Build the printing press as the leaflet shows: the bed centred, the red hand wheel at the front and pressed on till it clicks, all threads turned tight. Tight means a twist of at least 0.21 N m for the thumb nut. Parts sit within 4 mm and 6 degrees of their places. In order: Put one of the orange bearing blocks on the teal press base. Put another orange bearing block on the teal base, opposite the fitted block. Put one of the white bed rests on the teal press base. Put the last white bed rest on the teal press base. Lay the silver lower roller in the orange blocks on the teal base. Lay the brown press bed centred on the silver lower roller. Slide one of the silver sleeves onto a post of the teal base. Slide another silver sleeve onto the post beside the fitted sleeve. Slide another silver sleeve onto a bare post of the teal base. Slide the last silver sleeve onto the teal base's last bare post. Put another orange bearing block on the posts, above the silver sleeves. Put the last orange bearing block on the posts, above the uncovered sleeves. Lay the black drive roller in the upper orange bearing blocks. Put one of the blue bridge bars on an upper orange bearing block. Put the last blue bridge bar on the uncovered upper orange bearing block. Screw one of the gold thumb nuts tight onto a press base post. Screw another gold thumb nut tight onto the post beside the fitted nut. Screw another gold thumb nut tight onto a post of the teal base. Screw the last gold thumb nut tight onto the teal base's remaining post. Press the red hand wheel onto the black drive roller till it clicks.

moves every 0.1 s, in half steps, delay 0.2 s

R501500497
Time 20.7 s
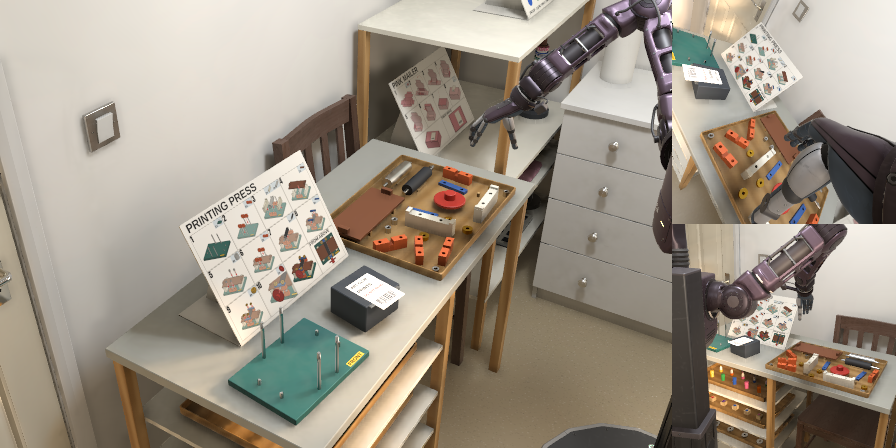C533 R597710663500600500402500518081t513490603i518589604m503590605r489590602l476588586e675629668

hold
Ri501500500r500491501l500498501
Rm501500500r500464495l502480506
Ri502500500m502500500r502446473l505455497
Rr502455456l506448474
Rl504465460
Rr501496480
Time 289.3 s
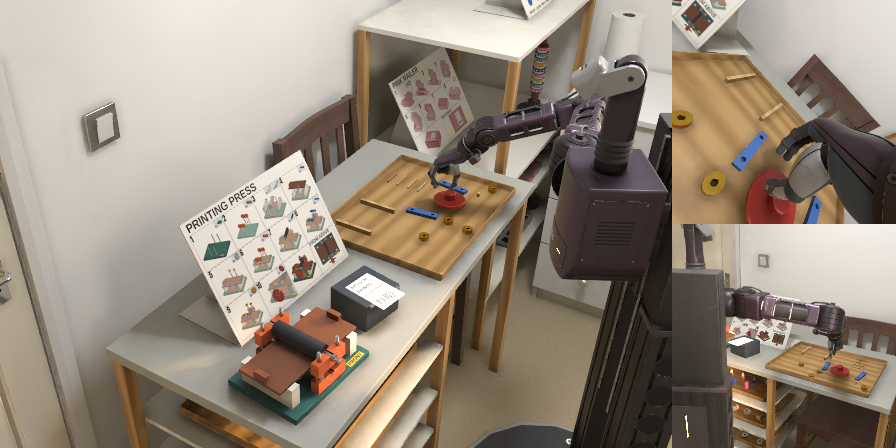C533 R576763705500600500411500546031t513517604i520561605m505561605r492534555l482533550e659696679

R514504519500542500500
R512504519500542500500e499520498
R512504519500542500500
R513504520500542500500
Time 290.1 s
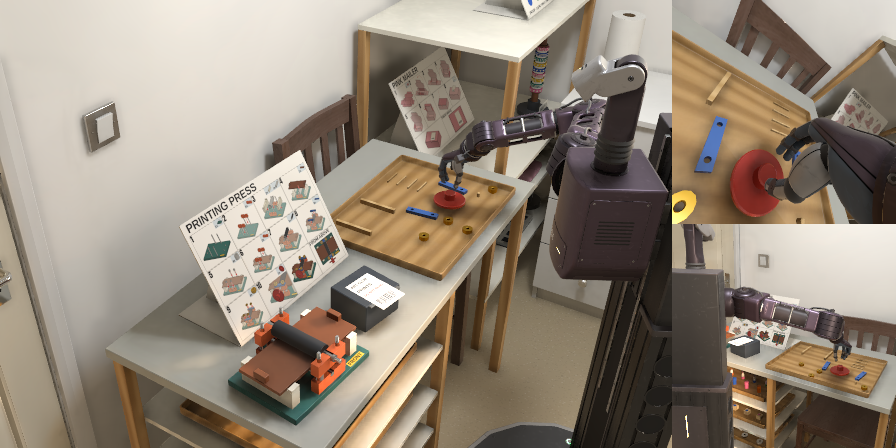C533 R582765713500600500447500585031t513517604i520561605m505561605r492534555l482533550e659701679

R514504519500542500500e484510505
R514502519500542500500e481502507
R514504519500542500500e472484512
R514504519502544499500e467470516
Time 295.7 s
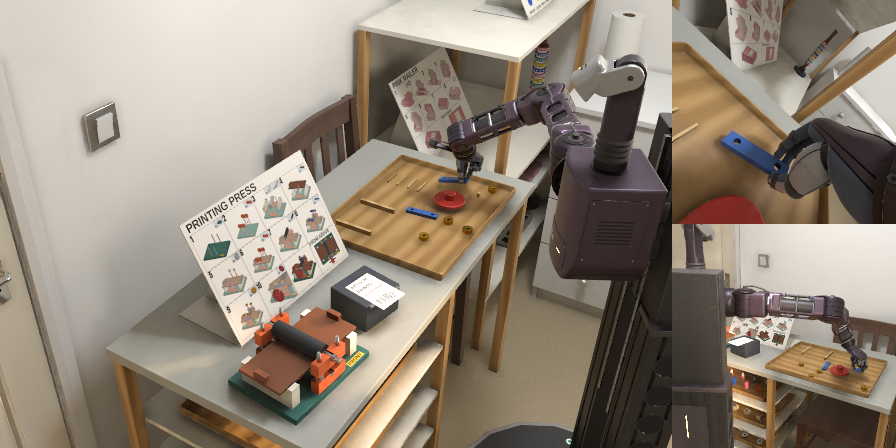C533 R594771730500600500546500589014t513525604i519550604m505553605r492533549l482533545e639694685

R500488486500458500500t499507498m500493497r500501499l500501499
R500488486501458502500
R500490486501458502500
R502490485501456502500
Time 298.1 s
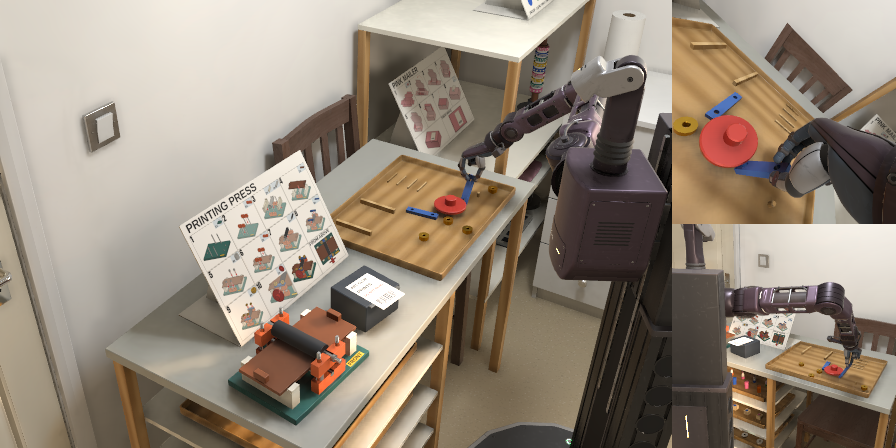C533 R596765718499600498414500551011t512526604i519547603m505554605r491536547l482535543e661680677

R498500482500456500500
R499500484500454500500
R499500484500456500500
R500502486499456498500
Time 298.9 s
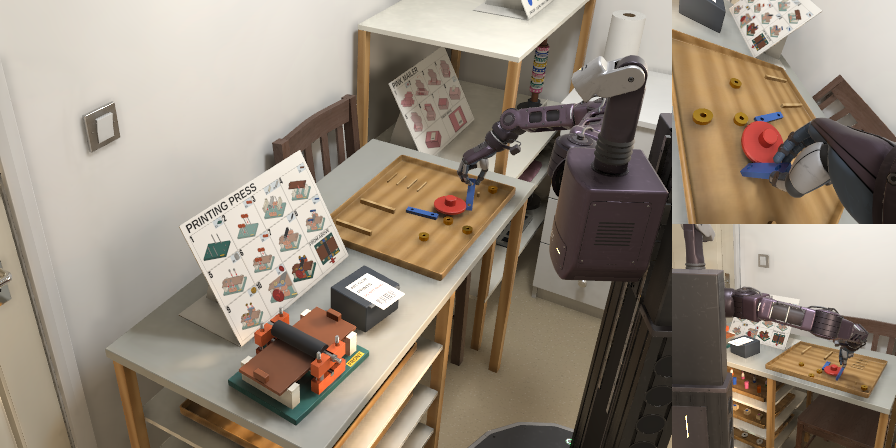C533 R597765712500600497400500495011t512526604i519547603m505553605r491536547l482535543e666698675

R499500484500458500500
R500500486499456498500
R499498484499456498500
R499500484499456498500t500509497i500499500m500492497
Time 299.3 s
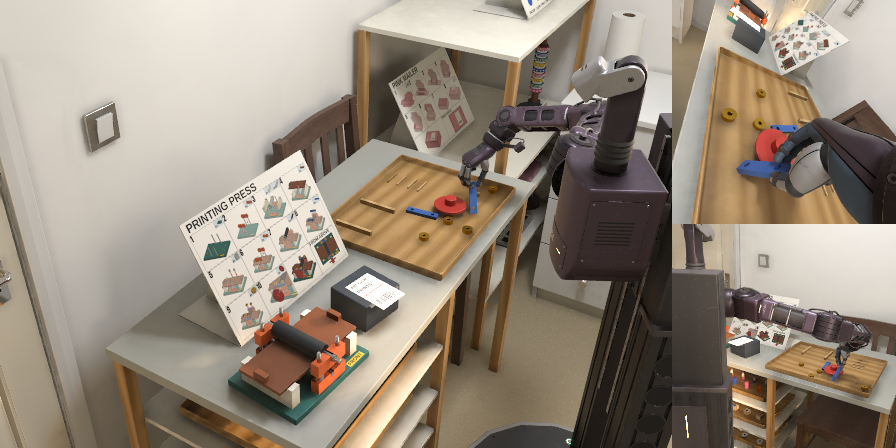C533 R597765709501600497405499467011t512526604i519547603m505554605r491536547l482535543e663701677

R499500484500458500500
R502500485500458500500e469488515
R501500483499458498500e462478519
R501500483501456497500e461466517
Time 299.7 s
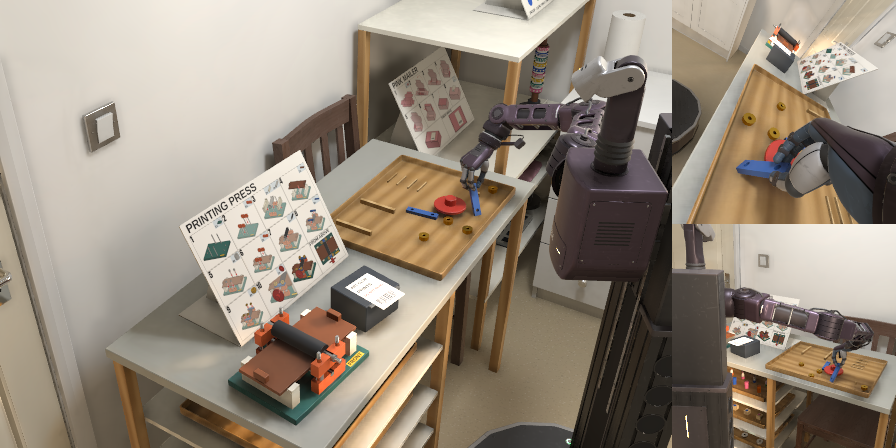C533 R597765707502600497421499439011t512526604i519546603m505554605r491536547l482535543e656701679

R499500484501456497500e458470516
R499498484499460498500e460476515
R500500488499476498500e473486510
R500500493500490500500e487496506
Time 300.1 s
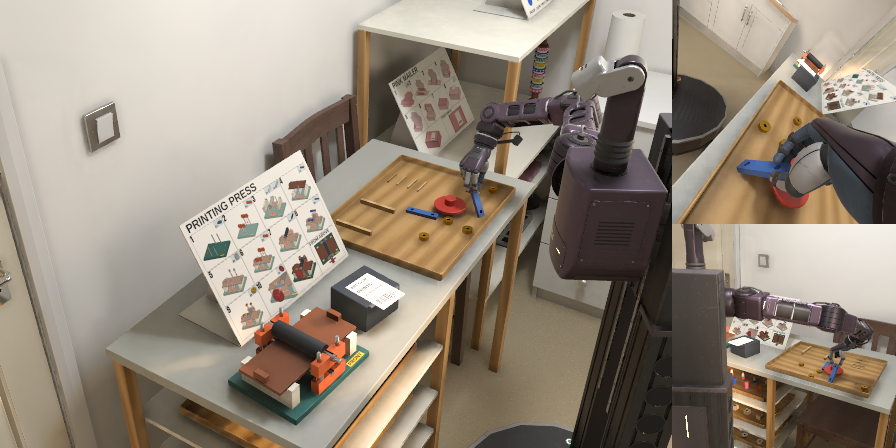C533 R598766704504600498442500419011t512527604i519546603m505554605r491536547l482535543e649695682

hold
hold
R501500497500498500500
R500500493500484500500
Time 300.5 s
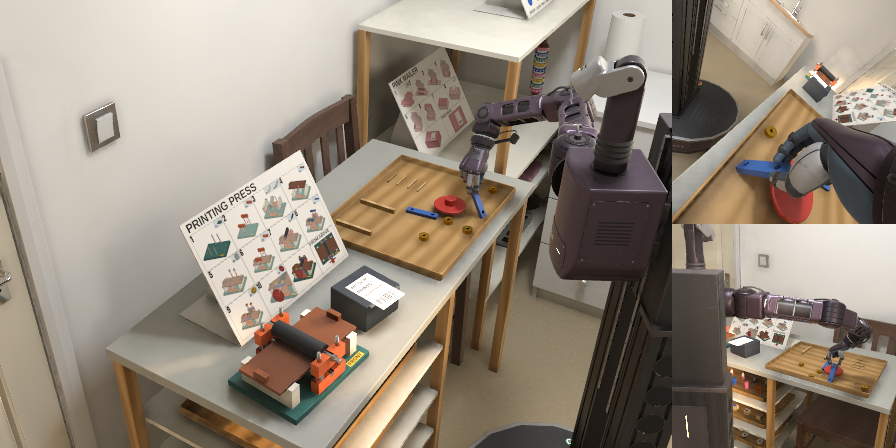C533 R598766703504600497448500414011t512526604i519546603m505554605r491536547l482535543e648695683

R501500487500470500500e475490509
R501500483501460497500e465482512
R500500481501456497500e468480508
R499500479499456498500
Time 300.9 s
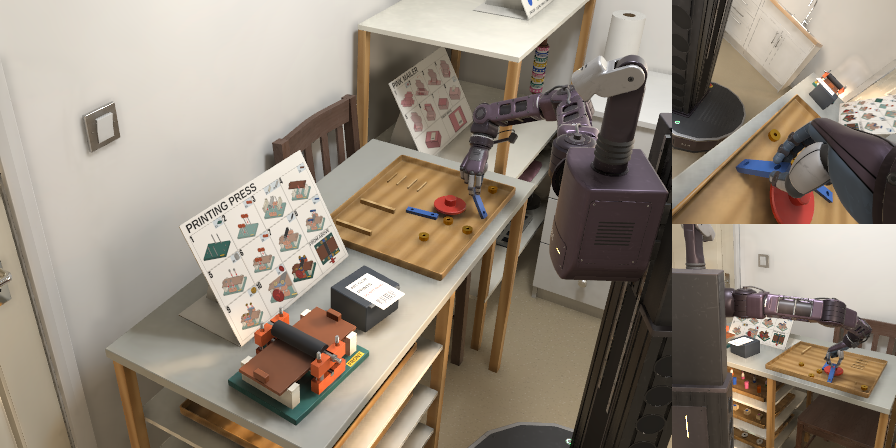C533 R598766702504600498459500409011t512526604i519546603m505554605r491536547l482535543e647694683

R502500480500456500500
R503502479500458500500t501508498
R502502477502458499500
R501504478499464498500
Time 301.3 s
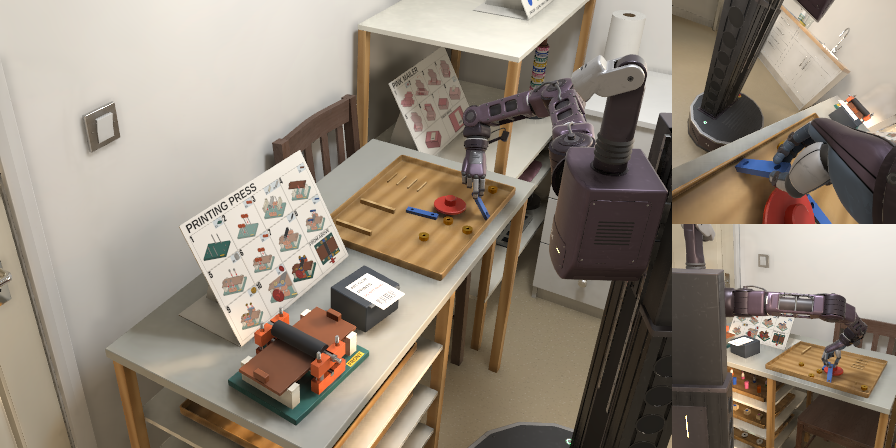C533 R599766698505600500491500400011t512526604i519546603m505554605r491536547l482535543e640690685

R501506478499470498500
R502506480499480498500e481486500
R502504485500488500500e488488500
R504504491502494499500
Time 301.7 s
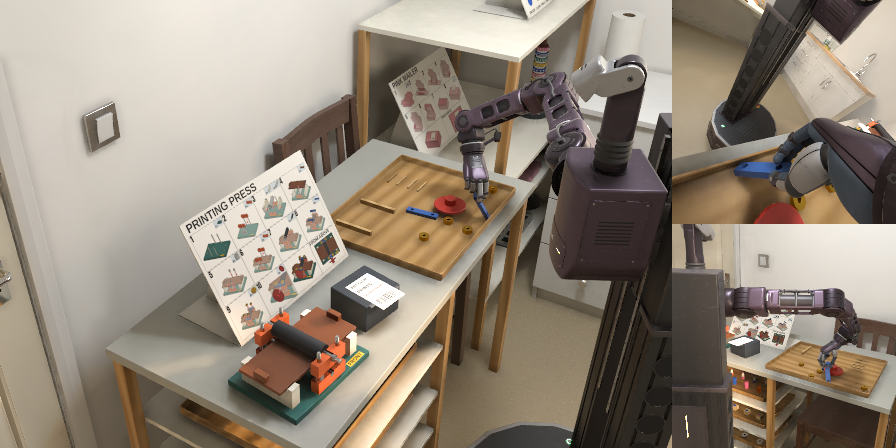C533 R599767694505600500510500401011t513526604i519546603m505553605r491536547l482535543e636687685

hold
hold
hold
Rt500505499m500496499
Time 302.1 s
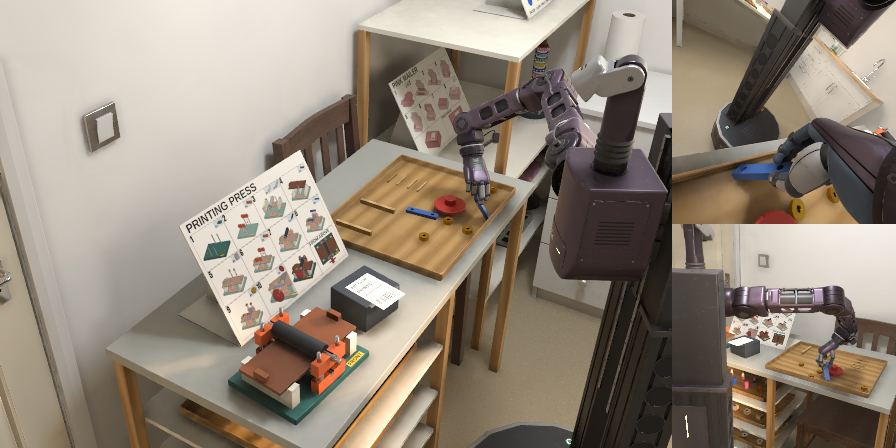C533 R599767693506600501515500401011t513526604i519546603m505553605r491536547l482535543e635686685

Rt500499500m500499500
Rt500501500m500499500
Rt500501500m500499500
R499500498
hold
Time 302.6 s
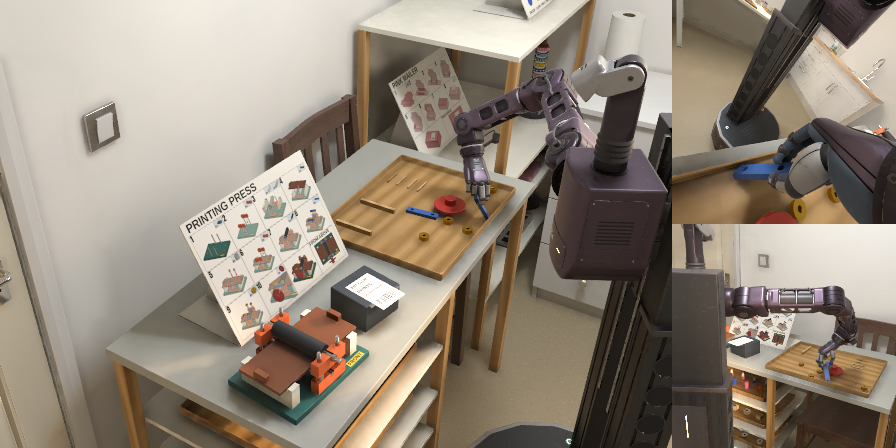C533 R599767693506600501515500401013t512524604i519546603m505554605r491536547l482535543e635686685

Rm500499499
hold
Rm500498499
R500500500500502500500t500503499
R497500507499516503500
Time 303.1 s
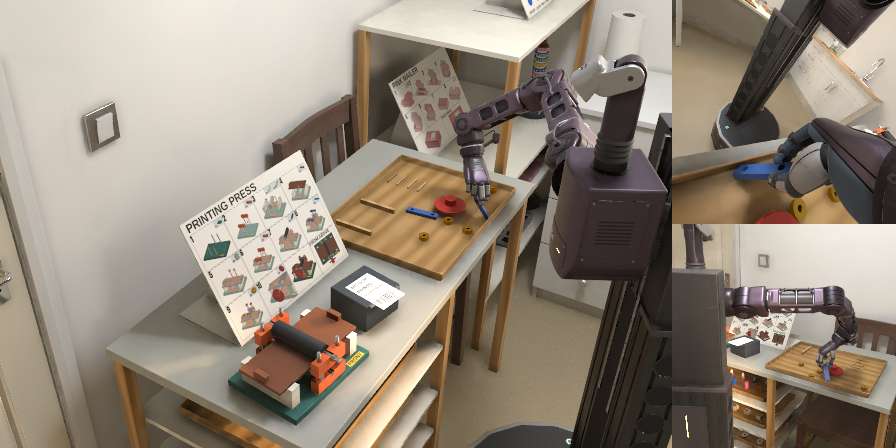C533 R599767693506600501514500401013t512525604i519546603m505555605r491536547l482535543e635686685

R495500515500530504500t501503499
R495498522503540505500m500497499
R496498524502542503500
R498498523500542504500t500503499
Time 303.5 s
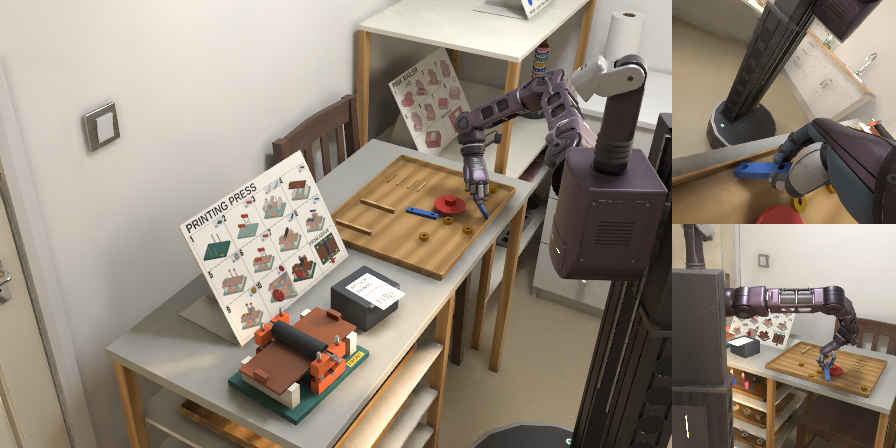C533 R599767694505600500505500400012t513525604i519546603m505555605r491536547l482535543e635685685

R498498523500540504500m500497499
R499498522500540504500
R500498519500542504500t499503499
R502500518500542504500m500496498
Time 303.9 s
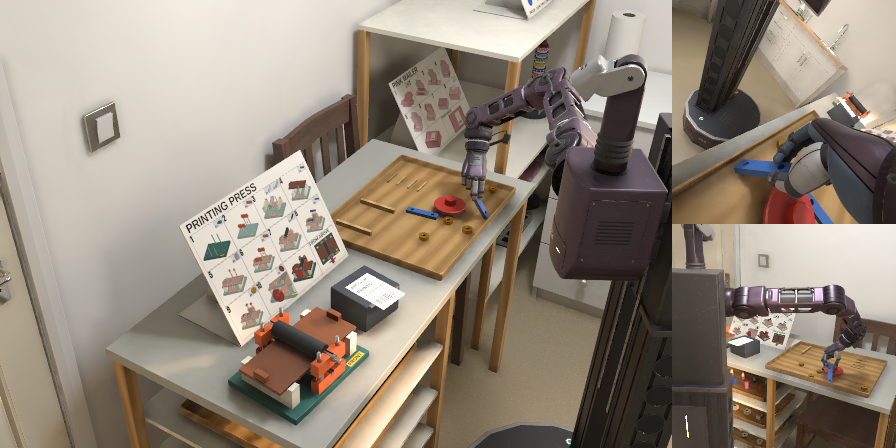C533 R598767699502600500478500403012t513525604i519546603m505554605r491536547l482535543e637684685

R503500520501542502500t499504499
R504500521500542500500e515502498
R504502521498542497500m499496499e515508498
R504504518497540495500t499504499e517510497
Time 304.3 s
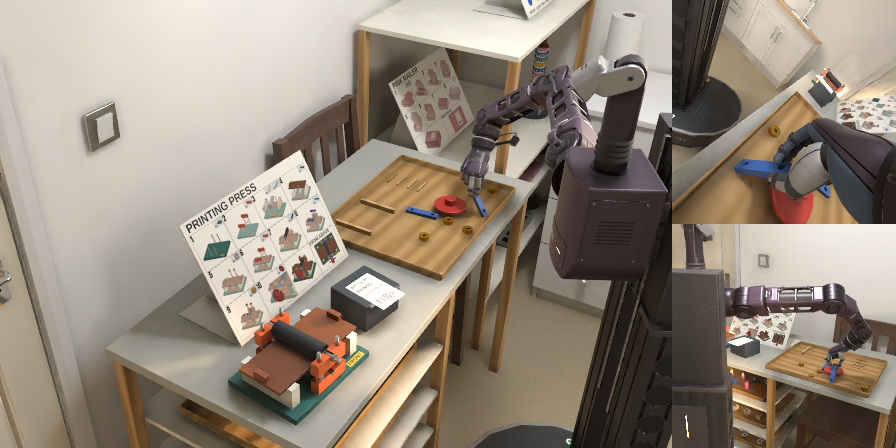C533 R598767704500600500449500414012t513525604i519546603m506554605r491536547l482535543e640683684

R504504518493540493500e511514498
R505504520493540493500e507516500
R507506519490540492500t498505500e509520499
R509506518490540492500e512522500
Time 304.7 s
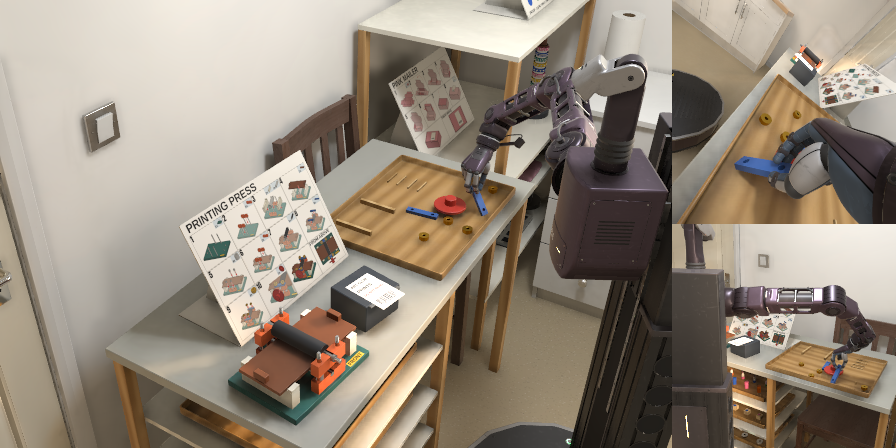C533 R599768708503600496428499431012t513525604i519546603m505554605r491536547l482535543e643685684

R508508516489538493500e511522498
R508508514489538493500t499505499m501496499e511520498
R507508512489538493500e512520500
R508510509487540494500t500505498
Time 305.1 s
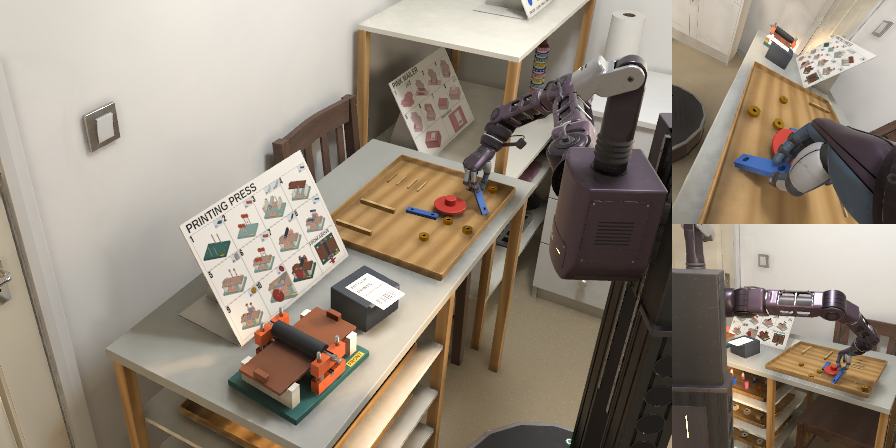C533 R601770712506599488412499452012t512525605i519546603m505554605r491536547l482535543e645689684

R510510508486538497500
R511514510483538496500
R511516510483536496500t500505498
R511520510482534497500m499495498
